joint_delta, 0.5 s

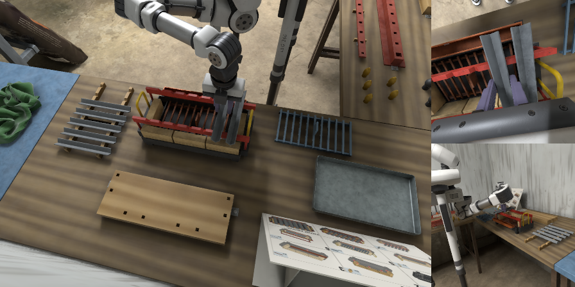R joints 54 107 -73 128 -67 92 -114, 583 83 132, 1 0 -100, -18 98 0, 27. Torso joints 514. Base. Camera 1013 267 770, -42 -22 -88, -41 91 -3

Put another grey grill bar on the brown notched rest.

R541517555473546541495491 B500500500
